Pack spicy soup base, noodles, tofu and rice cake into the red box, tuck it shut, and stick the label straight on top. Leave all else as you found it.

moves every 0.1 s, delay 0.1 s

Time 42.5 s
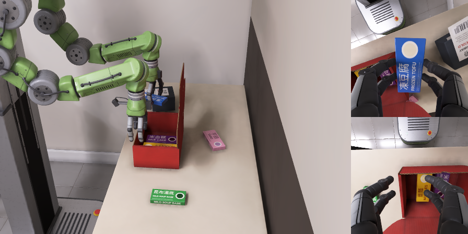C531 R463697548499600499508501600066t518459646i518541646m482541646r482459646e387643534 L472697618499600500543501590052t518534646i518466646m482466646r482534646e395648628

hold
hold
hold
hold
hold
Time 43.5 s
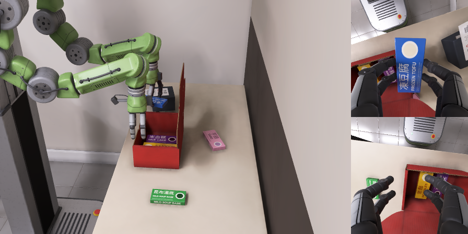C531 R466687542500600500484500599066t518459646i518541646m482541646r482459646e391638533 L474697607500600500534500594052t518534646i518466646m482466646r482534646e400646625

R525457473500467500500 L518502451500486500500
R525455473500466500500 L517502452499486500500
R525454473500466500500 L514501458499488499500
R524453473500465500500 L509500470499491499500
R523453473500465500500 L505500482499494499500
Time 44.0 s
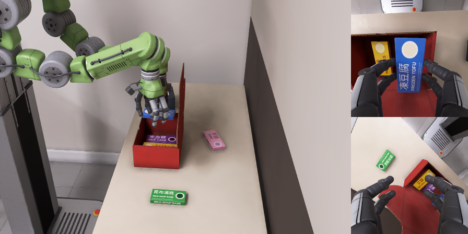C531 R481664527499600500430499572066t518459646i518541646m482541646r482459646e406620530 L483698585500600500511500599052t518534646i518466646m482466646r482534646e412642616

R523454474499466499500 L501499492499497500500
R524455474499466499500
R523458476500468500500e530468489
R520462478500472500500e528473489 Le501500500
R514473484499479500500e521482492
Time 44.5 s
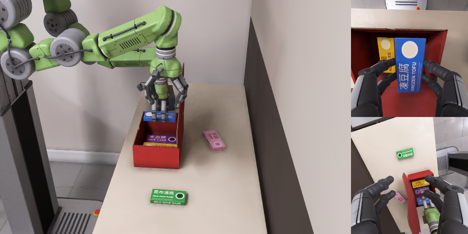C531 R493641514499600500402499521066t518459646i518541646m482541646r482459646e420601524 L483698582499600500509500600052t518534646i518466646m482466646r482534646e413641615

R508482489499486499500e512487495 L499499500e501501500
R503491495500493499500 Le501503499
hold
hold
R498499502
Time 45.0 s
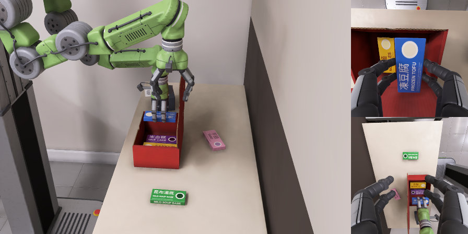C531 R496636510500600500400500508066t518459646i518541646m482541646r482459646e423598523 L483698582500600500509500600052t518534646i518466646m482466646r482534646e413642615

hold
hold
hold
Rt500505500i500495500m500495500r500505500 L500506500
L500514499
Rt500505500i500495500m500495500r500505500 L501526499501499499500
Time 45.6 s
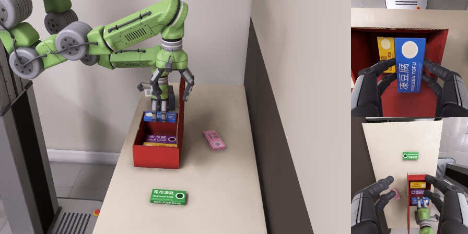C531 R496637511500600500400500509062t518461646i518539646m482539646r482461646e423598523 L483700582499600500509500600052t518534646i518466646m482466646r482534646e413643615

Rt500505500i500495500m500495500r500505500 L501536500
Rt500505500i500495500m500495500r500505500 L500541500
Ri500495500m500495500r500505500 L499540500
Rt500504500i500495500m500495500r500505500 L499531501
Rt500504500i500495500m500495500r500505500 L499520501
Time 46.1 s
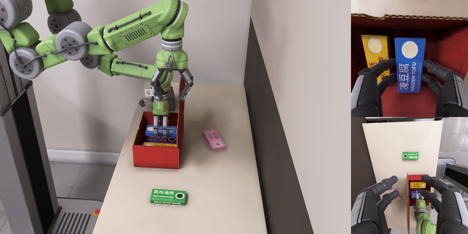C531 R496637511500600500400500509048t518468646i518532646m482532646r482468646e423598523 L484720582499600501508499600052t518534646i518466646m482466646r482534646e415646614

Rt500504500i500495500m500495500r500505500 L499509501
Rt500504500i500495500m500495500r500505500
Rt500504500i500495500m500495500r500505500
Rt500504500i500496500m500496500r500505500
Rt500504500i500496500m500496500r500505500 Lt500494498i500510498m500510498r500491498
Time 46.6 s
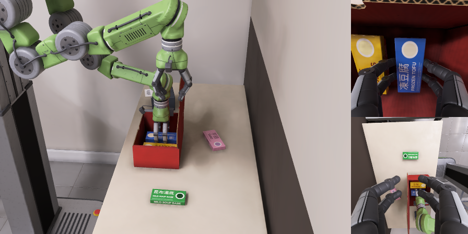C531 R496636511500600500400500509034t518475646i518525646m482525646r482475646e423598523 L484724582500600501508499600052t518534646i518466646m482466646r482534646e415646614

Rt500504500i500496500m500496500r500505500 Lt500497499i500504499m500504499r500496499
Rt500504500i500496500m500496500r500505500 Lt500501500i500499500m500499500r500501500
Rt500504500i500496500m500496500r500505500
Rt500504500i500496500m500496500r500505500 Lt500502500i500498500m500498500r500501500
Rt500504500i500496500m500496500r500505500 Lt500502500i500498500m500498500r500502500
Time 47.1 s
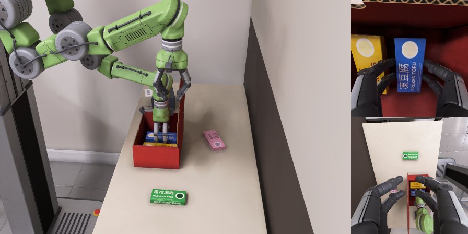C531 R496637511500600500400500509023t518481646i518519646m482519646r482482646e423598523 L484724582500600501508499600056t518536646i518464646m482464646r482536646e415646614

Rt500504500i500496500m500496500r500505500 Lt500504500i500496500m500496500r500504500
Rt500504500i500496500m500496500r500505500 Lt500504500i500496500m500495500r500505500
Rt500504500i500496500m500496500r500504500 Lm500496500r500503500
Rt500504500i500496500m500496500
Rt500504500i500496500m500496500
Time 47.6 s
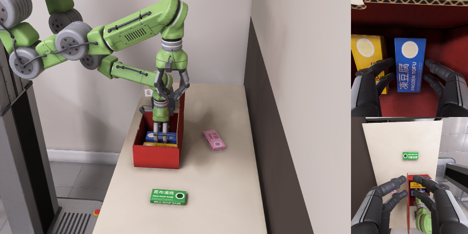C531 R496637511500600500400500509011t518487646i518514646m482514646r482489647e423598523 L484723582500600501508499600065t518541646i518460646m482460646r482540646e415646614

R500499506t500502499i500495498m500495498r500505498 L499494500
R501499515t500499500i500500501m500500501r500501500 L499485500
R502499530t500501500i500499500m500499500r500502500 L499470502500501500500
R504499546t500504499i500495498m500494498r500505498 L498457505500502500500
R506499557t500508497i500489495m500488495r500510495 L498451513500506500500
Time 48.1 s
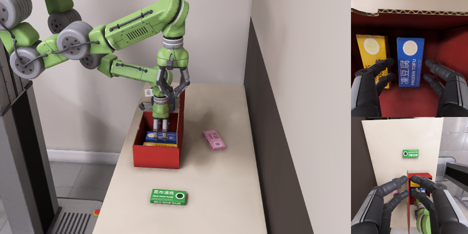C531 R497637519500600500400500509005t518489646i518511646m482511646r482492646e424598528 L484715582501600501509499600065t518541646i518460646m482459646r482540646e413645615

R507499563t500499501i500501501m500501501r500497501 L498452524500512501500
R507499565t500497502i500503502r500496502 L498459538500519501500
R507499565 L498468550500524501500
R507501562e514498527 L498478558500527501500
R507504557e511496526 L497487562501528501500
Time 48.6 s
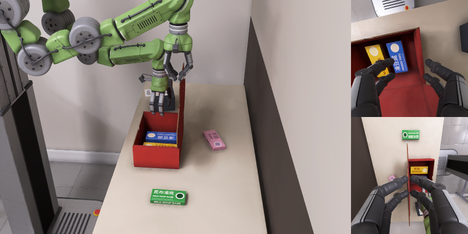C531 R501637552500600499400500509003t518490647i518509646m482510647r482491647e430598542 L483694600501600500538500592065t518541646i518460646m482459646r482540646e409643622

R505505544e511500521 L497494561501527500500e498502510
R503504529 L497498557501525500500
R501502513 L497499545501520500500
R499500503 L497499530501514500500
L498499514501507500500
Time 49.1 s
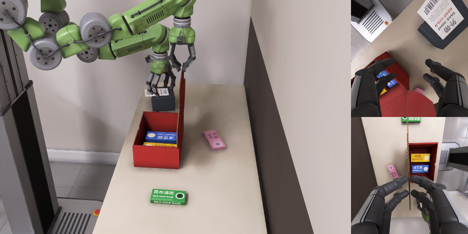C531 R504639570500600499400500509003t518490647i518509646m482510647r482490647e433599549 L482691628500600499573500568065t518541646i518460646m482459646r482540646e406645629

L498499504
hold
hold
hold
hold
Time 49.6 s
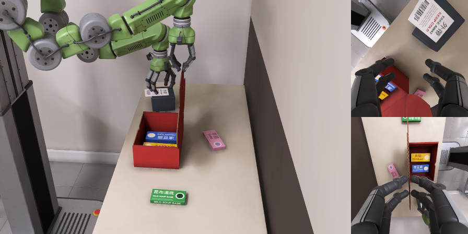C531 R504639570500600500400500509003t518490647i518509646m482510647r482490647e433599549 L482691630500600500576500565065t518541646i518460646m482459646r482540646e406645630

hold
R498500498
hold
hold
hold
R498503500t500504500i500497500m500495500r500504500 L505498503500505500500t500496500i500504500m500504500r500496500
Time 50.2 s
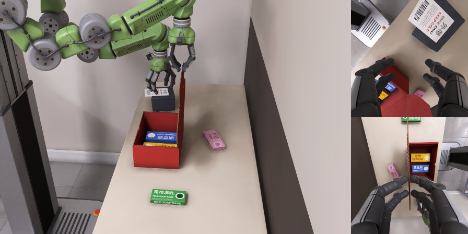C531 R504639569500600500400500509003t518490647i518509646m482510647r482490647e432599548 L482691630500600500576500565065t518541646i518460646m482459646r482540646e406645630

R497507500t500506500i500496500m500494500r500505500 L514496507500511500500t500495500i500505500m500505500r500495500
R495510500r500505500 L527492514500520500500t500495500
R493511500t500504498i500494498m500493497r500506497 L537490519500528500500t500495500i500505500m500505500r500495500
R489508500t500508496i500488495m500487494r500512494e491503499 L544488522500533499500t500495500i500505500m500505500r500495500e526492505
R483508501t500505498i500493498m500492497r500506498 L546487520500536499500m500505500r500495500
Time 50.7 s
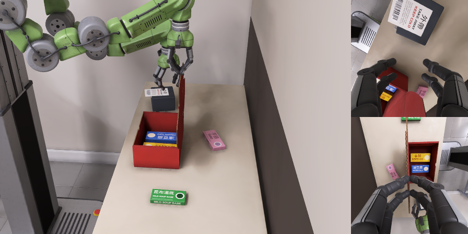C531 R502642570501600500400501509000t518494647i518507647m482508648r482496645e430602548 L495688637500600500593500536053t518534646i518465646m482465646r482535646e421641633

R478507501t500516492i500477488m500474486r500520490 L542486507501537500500t500496500i500505500m500505500r500495500
R477509501i500479488m500475486r500519491 L536486491501536500500t500496500i500504500m500505500r500495500
R475511501t500515492i500478488m500474485r500520490 L526488473501534499500t500496500i500504500m500505500r500495500
R474513501t500510495i500484492m500480490r500513495 L519488462500531499500t500496500i500504500m500504500r500495500
R475517501t500506497i500490496m500487494r500506498 L512492466500524499500t500496500i500504500m500504500r500495500
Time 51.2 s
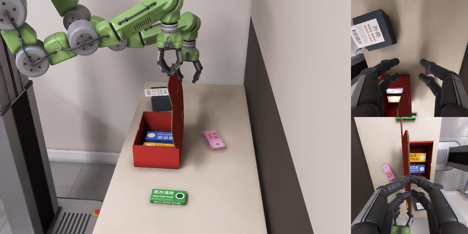C531 R491644571501600500400501509000t518496646i518506646m482508648r482499644e419606547 L514682634500600500596501473041t518528646i518471646m482472646r482528646e439632630

R478521501t500505497i500491496m500488494r500505499 L508495477500516499500t500496500i500504500m500504500r500495500
R481526501 L504498489t500496500i500504500m500504500r500495500
R484529501t500505498m500486494e485515497 L502499496500502500500t500496500i500504500m500504500r500495500
R488529500 Lt500496500i500504500m500504500r500496500
R491527500 Lt500496500i500504500m500504500r500496500
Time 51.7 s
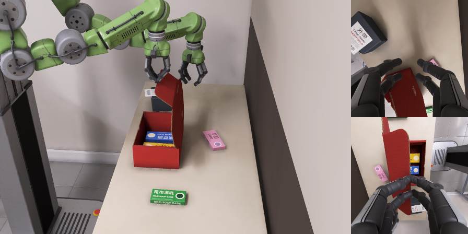C531 R481654571500600500400500509000t518497645i518505646m482510648r482499644e411613545 L517680626500600500589500454029t518522646i518477646m482477646r482521646e441630628

R492528500 Lt500496500i500504500m500504500r500496500
R495527499t500505498i500490496m500485494r500507498 Lt500496500i500504500m500504500r500496500
R499527499t500506498i500488495m500484493r500508497 Lt500496500i500504500m500504500r500496500
R503527498t500507497i500486494m500483492r500510496 Lt500496500i500504500m500504500r500496500
R506526498t500508496i500485493m500482491r500511495 Lt500496500i500504500m500504500r500495500
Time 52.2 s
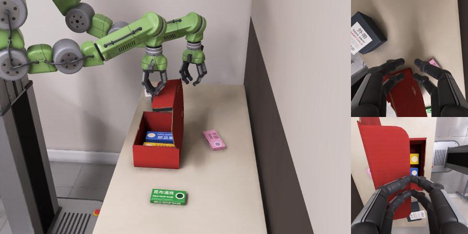C531 R479668572500600500400500508000t518496646i518507647m482508648r482498645e409622545 L517680626500600500589500454017t518516646i518483646m482483646r482515646e441630628

R509524498i500484493 Lt500496500i500504500m500504500r500495500
R510521498t500509495i500483491m500480490r500513493 Lt500496500i500504500m500504500
R509515498t500511494i500480490m500478488r500515492 Li500504500m500504500
R501503499t500512494i500479490m500476488r500516492 Li500503499m500504499r500496499
R492490500t500513493i500478488m500475486r500516491 Lt500492497i500513495m500513495r500486494
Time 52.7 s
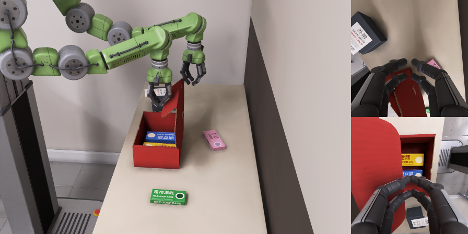C531 R484677571500600500400500509000t518496646i518507647m482508648r482499645e412625545 L517680626500600500589500454006t518510646i518489646m482489646r482510646e441630628

R486477501t500514493i500477488m500474486r500518490 Lt500499499i500502499m500502499r500498499
R484468501t500515492i500476487m500473485r500519489 Lt500494498i500509497m500508497r500492497
R487462501t500516492i500475486m500472484r500520489 Lt500503502i500496503m500497502r500505502
R493462498t500516491i500474485m500470483r500521488 Lm500498502
R501468487t500510495i500483491m500479489r500512493
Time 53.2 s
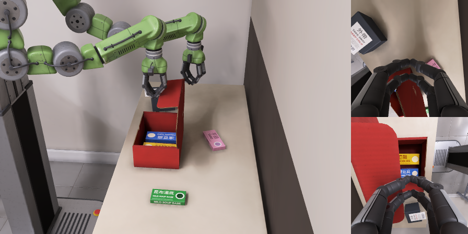C531 R478663572501600500400501509000t518497646i518507647m482508648r482499645e408618544 L517680626500600500589500454000t518508646i518493645m482492646r482507646e441630628

R508476474t500502498i500493497m500490495r500502499 Lt500501500
R512486460t500501499i500496498m500492496r500500499
R513493449m500493496
R514496444t500502499r500502499e510498483
R514497445499499500500m500494497r500502499
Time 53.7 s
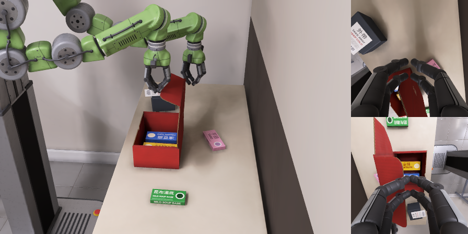C531 R484655553500600500400500509000t518495646i518507647m482508647r482496645e411613537 L517680626500600500589500454004t518510646i518490647m482490647r482510647e441630628

R515500448499497500500t500514492i500478487m500476486r500519489
R517504451499493500500t500523485i500466476m500464475r500531479
R520511452499487500500t500524485i500466476m500464475r500531479
R523517453500483499500i500466476m500463474r500531478
R525524455500481499500t500524485i500465475m500462473r500532478
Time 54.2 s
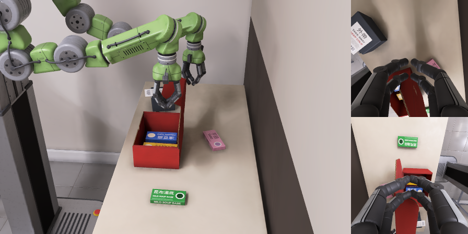C531 R494658526499600500400499494000t518496645i518506646m482507647r482498643e420612528 L517680625500600500589500454004t518510646i518490647m482490647r482510647e441630628

R525529459500482499500t500525484i500464474m500461472r500533477
R522536472499486499500t500519489i500471482m500468480r500526484
R518539486499492498500t500512493i500480489m500477487r500517491
R512534498499496498500t500505497i500490495m500487494r500507497
R507524504t500499500i500498499m500495498r500499500
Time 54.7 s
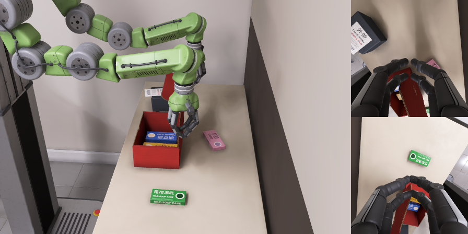C531 R506675510499600500404499471000t518496645i518506646m482507647r482498644e430616522 L517680625500600501589500454004t518510646i518490647m482490647r482510647e440630628

R502512505500500499500m500496498r500499500
R500503502t500500499i500498499
hold
hold
Rm500496498
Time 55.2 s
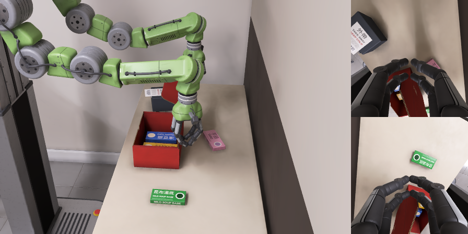C531 R507680511500600500404500470000t518493645i518507646m482507647r482494645e431617523 L517680625500600500589500454004t518510646i518490647m482490647r482510647e440630628

hold
Rt500495501i500503501m500502500r500494501
R498499502t500498501i500501501m500501500r500497501
hold
Ri500499501r500499501
R499499500t500501500i500498500m500499500r500501500
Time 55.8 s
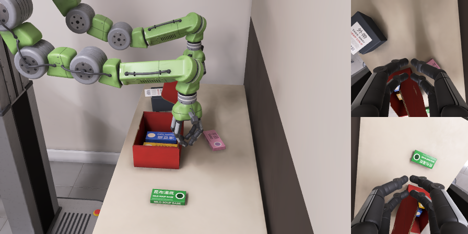C531 R507680512500600500404500470001t518491646i518508647m482508646r482491646e430618523 L517680625500600500589500454004t518510646i518490647m482490647r482510647e440630628

Rt500502500i500498500m500498500r500502500
R498499502t500497500i500504499m500504500r500498500 L497499499
R496500506t500497500m500504500 L494499496
R492500510 L490499493499499500500
R487499511500500499500i500502500m500501500r500499500 L486499493
R483499510t500501500 L481499493
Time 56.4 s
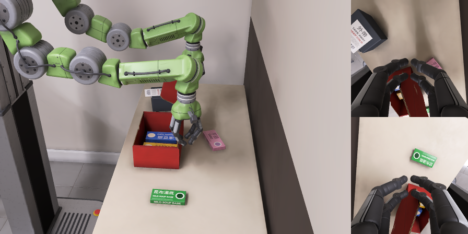C531 R506680514500600500405500470006t518489646i518511646m482513647r482489646e427619524 L515680624500600500589500455004t518510646i518490647m482488647r482510647e438632627

R480500511m500496499 L478500493m500503499
R479500512502500501500i500499500m500493498r500501500 L478499492498500500500m500505498
R480499513503500501500m500492498 L479499491497500501500m500506498
R482498513505501502500m500492498 L481498490495499503500m500506497
R484497514508501503500m500493498 L482497489493499504500m500506498
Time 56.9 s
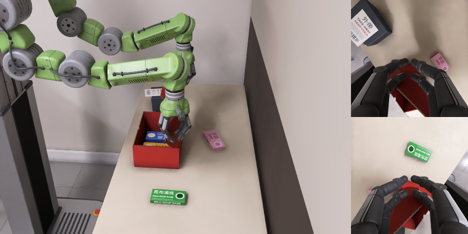C531 R495680520499600504405500470004t518490646i518510646m482511647r482490646e418623526 L503680620499600496589499455004t518510646i518490647m482489647r482510647e429636627

R486496515510501503500 L483496488491499505500m500505498
R487495516511501503500t500500501m500496499 L484495487490499505500
R488494516511504503500 L486495487490496505500
R488495513510509503500 L487495489491491504500m500501500
R490496510508514502500m500499500 L489496491492486504500
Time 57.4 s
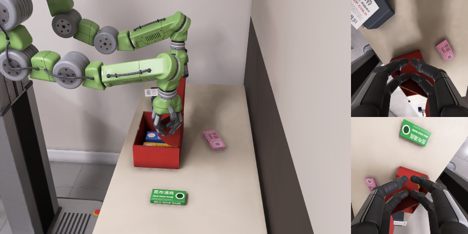C531 R489678528495598520403501474004t518490647i518510646m482507646r482490646e415623525 L496678614492598481591499459004t518510646i518490647m482493645r482510647e425635628

R492497509507517502500m500501500 L491497492492483503500m500499501
R494498509507518501500 L493498493493482502500
R496499508506519500500m500502500 L495499493494481501500m500499500
R498500507505518500500m500502500 L496499493495483501500m500499500
R499500506504514500500m500502501 L497499494496486501500m500499500
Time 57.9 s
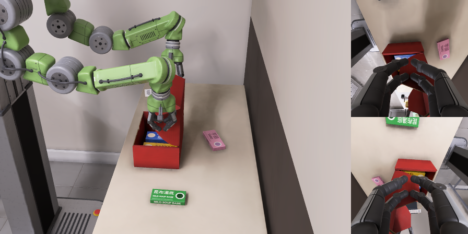C531 R487677532502595532400500506004t518490647i518510646m482508646r482490646e409629525 L493677609497594467599499489004t518510646i518490647m482491646r482510647e419636630

R499500504503509500500m500502501 L499500496497491500500
L499500498499496500500m500499500
Rm500502501
Lm500499501
hold
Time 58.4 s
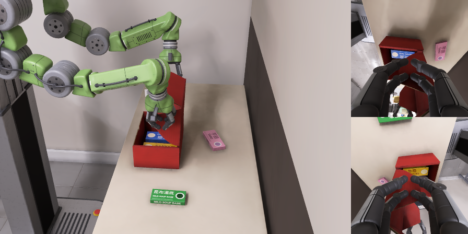C531 R487677534506593535401500517004t518490647i518510646m482510647r482490646e408630525 L493677608500593464600500500004t518510646i518490647m482490646r482510647e417637630

R500499501t500495499i500506500m500508500r500495500 L500499500t500506500i500494500m500493501r500506500
R501499501t500489500i500511501m500515500r500489501 L501499500t500512500i500489500m500486500r500511500
R503498500t500484500i500516500m500522499r500484500 L503499499t500516500i500484500m500478499r500516500
R505498500t500482500i500518500m500527498r500482500 L505498499t500517500i500482500m500473498r500518500
R506498499t500482500i500519500m500530497r500481500 L506497499t500518500i500481500m500470497r500519500
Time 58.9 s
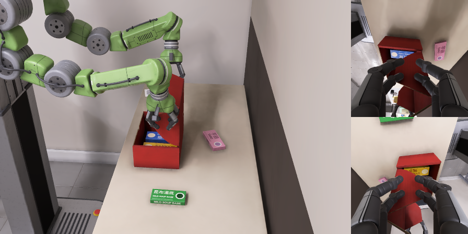C531 R488677534506593535401500517034t518474647i518524647m482528646r482476647e409630525 L494677607500593464600500500034t518526647i518476647m482472646r482524647e419637630

R506497499t500484500i500518500m500529497r500482500e508493499 L506497500t500516500i500482499m500471496r500518500
R506497499500499499500m500522497e505493499 L506497500m500477497e510499500
R506497500m500514498e508495499 L506497500500501500500
R506498500m500505500 L506497500i500498500m500494500
R506497499m500500501 L506497499m500501501
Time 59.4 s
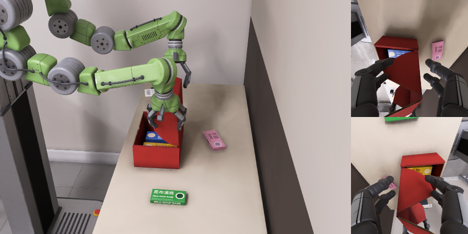C531 R492676533506593535401500515067t518458647i518542647m482558643r482458647e413627524 L499676607500593464600500499068t518541647i518458646m482442643r482542647e423635630

R506498499500500500500m500495502 L506498499m500506502
R506497500500499500500m500491503 L506498499500501499500m500509503
R505497502500495500500m500489503 L505498498500504499500m500511503
R503499505500490500500m500489502 L502499495500510500500m500511502
R502500507500486500500m500489502 L501499492500514500500m500510502
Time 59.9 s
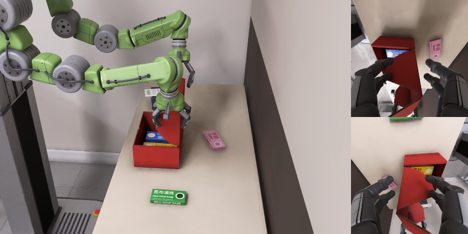C531 R495675534503593536400500508068t518458647i518542647m482549646r482458647e418625524 L501675606497593464600500492068t518542647i518458646m482451646r482542647e428633629

R502500509500484500500m500491501 L500499490500517500500m500509501
R500500510500483499500m500492501 L498500490500517500500m500508501
R498500509500484499500m500494500 L497501492500516500500m500506500
R493502508500488500500 L492502494500512499500
R487505506500493500500 L486504496500507499500
